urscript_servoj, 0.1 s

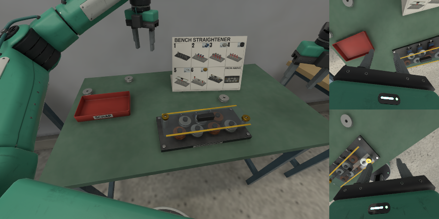R joints 98 54 -74 94 97 -112 50, 590 -350 259, 0 0 -100, -14 -99 0, 66. L joints 103 30 -76 73 95 -113 36, 675 202 306, 0 0 -100, -17 -99 0, 55. Torso joints 580. Camera 136 14 522, 68 13 -72, 19 -98 0
servoj([1.7147, 0.9463, -1.2990, 1.6445, 1.6895, -1.9496, 0.8767]) # right
rq_move(101) # right
servoj([1.7953, 0.5229, -1.3290, 1.2786, 1.6611, -1.9638, 0.6249]) # left
rq_move(127) # left
set_torso([0.580])

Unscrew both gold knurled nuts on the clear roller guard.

servoj([1.7766, 0.9546, -1.4476, 1.7157, 1.7368, -1.8387, 1.2758]) # right
rq_move(162) # right
servoj([1.8667, 0.5627, -1.4808, 1.3742, 1.7703, -1.8493, 0.2954]) # left
rq_move(163) # left
set_torso([0.579])
